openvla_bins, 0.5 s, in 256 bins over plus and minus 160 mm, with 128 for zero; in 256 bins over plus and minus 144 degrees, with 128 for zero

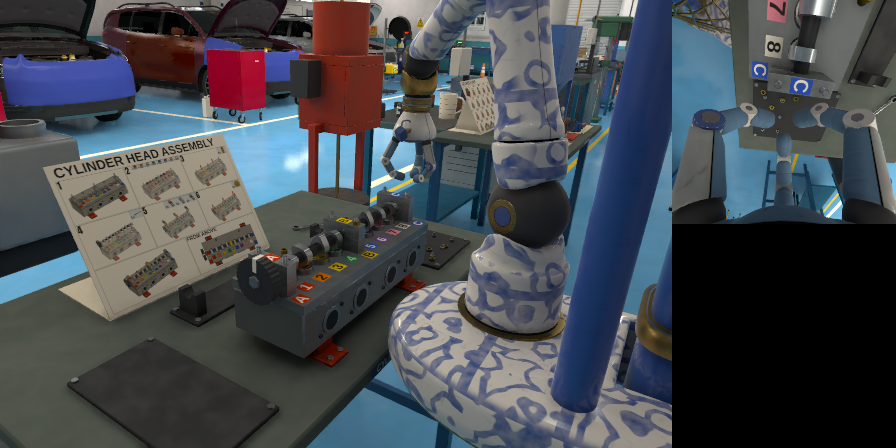R 163 -96 1079, -3 93 36, -56 -31 77, 24, tips 0 -20 132, 18 10 132, -17 10 132. Base. Camera 507, 2 -93 -37

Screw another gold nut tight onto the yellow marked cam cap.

147 187 188 129 100 117 42 128 128 128 128 128 128 128 128 128 128 128 128
